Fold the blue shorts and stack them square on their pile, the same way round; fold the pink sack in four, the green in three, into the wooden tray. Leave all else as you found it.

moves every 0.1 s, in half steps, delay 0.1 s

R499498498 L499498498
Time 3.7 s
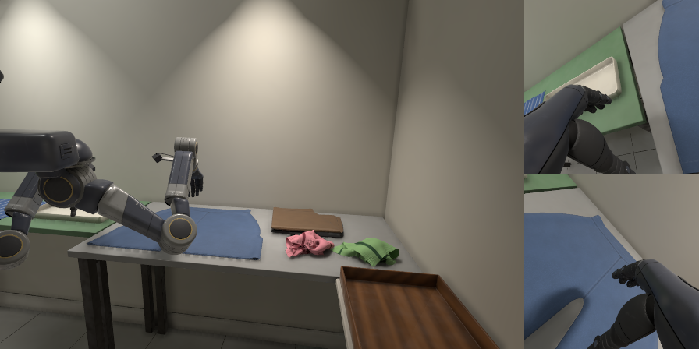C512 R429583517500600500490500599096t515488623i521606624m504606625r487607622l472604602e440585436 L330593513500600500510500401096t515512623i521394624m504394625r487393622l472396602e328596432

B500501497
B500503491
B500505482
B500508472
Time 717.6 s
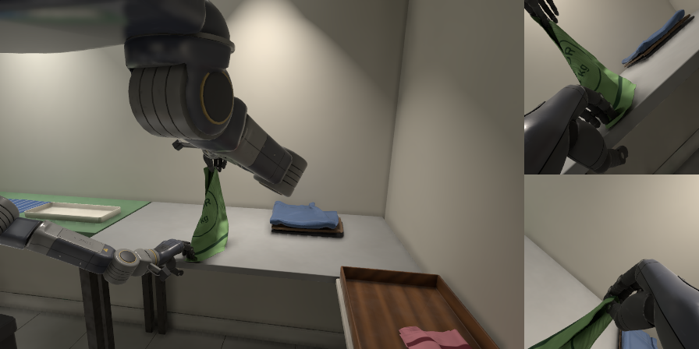C512 R453554509497588547494453588000t515551619i519558626m503555624r488551622l473552609e507532402 L438623466527579555461562432042t515482624i521425625m504425625r487424622l472422609e346563402

L499502498
L499504498
L499504498
hold
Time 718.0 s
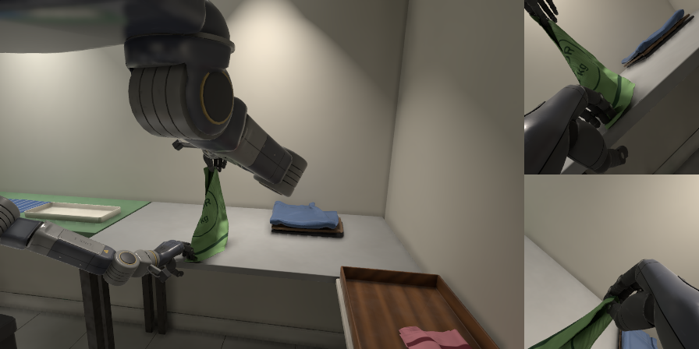C512 R453554509497588547494453588000t515551619i519558626m503555624r488551622l473552609e507532402 L438624465527578556461562432043t515482624i521424625m504424625r487424622l472422609e347563402

hold
Lt500498500r500505500l500505500
L500502497t500490499i500505500m500502500
L500500497t500498500i500501500m500501500
L500498497t501489498i500507499m500504499r500502500l500502500
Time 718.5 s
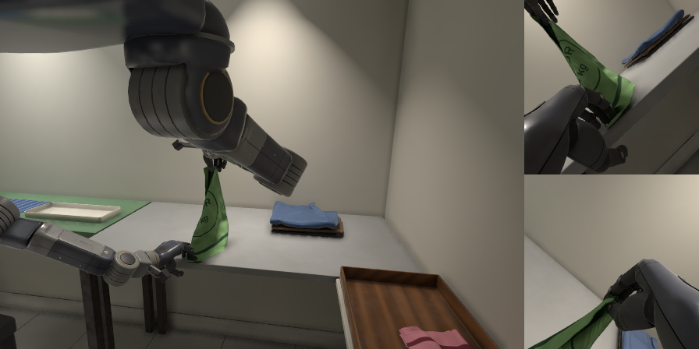C512 R453554509497588547494453588000t515551619i519558626m503555624r488551622l473552609e507532402 L438624465527578556461562432037t515477624i521424625m504424625r487428622l472426609e347563401

L502498496t500500501i500503500m500503500
L501498494t500499501i500504500m500505500r500503500l500503500
Lt499501501i500504500
L499498496t500497500i500505500m500505500r500504500l500504500
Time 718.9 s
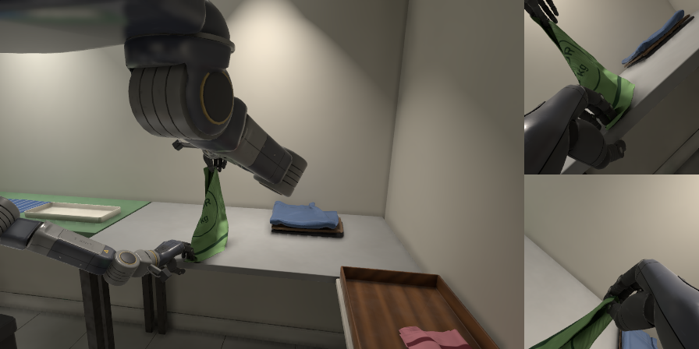C512 R453554509497588547494453588000t515551619i519558626m503555624r488551622l473552609e507532402 L438623465527579556461562432032t515475624i521427625m504427625r487431622l472430609e346563401

L502498496i500505500m500505500
L502498496t500496500i500505500m500505500r500504500l500504500
L502498496i500506500m500506500
L500498497t500497500i500506499m500506499r500504500l500504500
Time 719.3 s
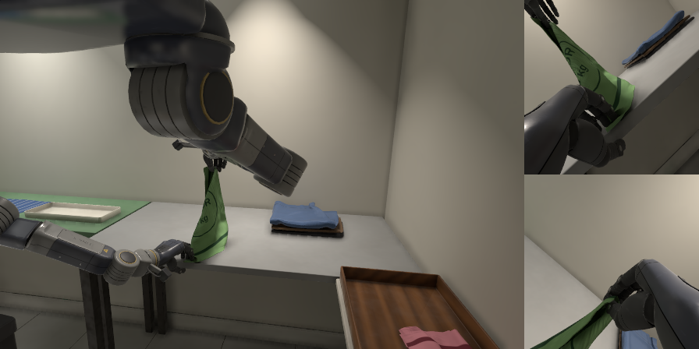C512 R453554509497588547494453588000t515551619i519558626m503555624r488551622l473552609e507532402 L439622465527579556461562432025t515471624i521431626m504431626r487435622l472433609e346563401

L502496499t500497500i500507499m500507499
Lt500497500i500507499m500507499r500504500l500504500
L502498499t500496500i500505500m500506500
L502496499t500496500i500505500m500506499r500504500l500504500
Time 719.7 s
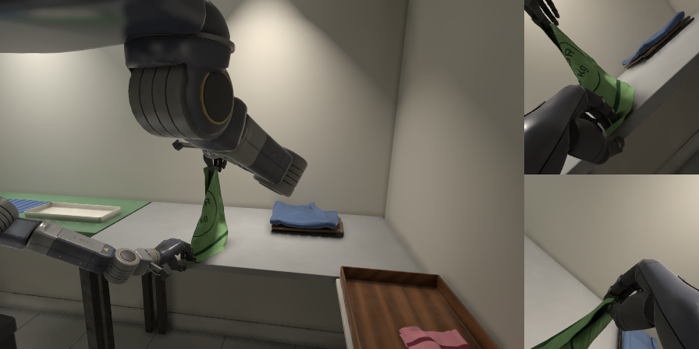C512 R453554509497588547494453588000t515551619i519558626m503555624r488551622l473552609e507532402 L439622465527578556461562432016t515467624i521437625m504436626r487440622l472438609e346563401

L502494499t500496500i500505500m500507499
L500492500t499496500i500506500m500507499r500506500l500506500
L500490500t499496500i500506500m500506500r500506500l501506500
L502490499t500496500i500506500m501506500r500506500l501506500
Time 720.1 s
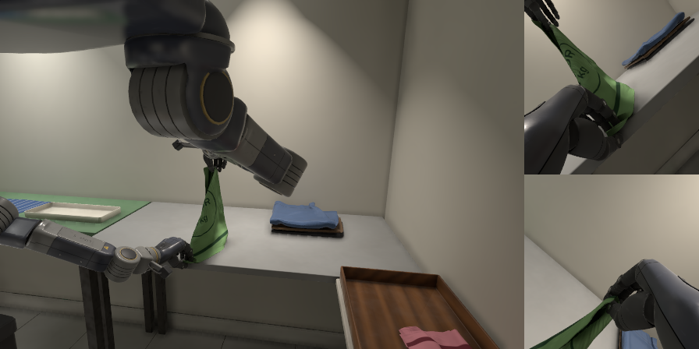C512 R453554509497588547494453588000t515551619i519558626m503555624r488551622l473552609e507532402 L439620465527579555461562432004t515462624i521442626m503443625r487445622l472443609e346563401

Lt500496500i500507499m501506500r500506499l500506500
Lt500496500i500507499m500506500r500505499l500505500
Lt500494500i500507499m500506500
Lm500505499
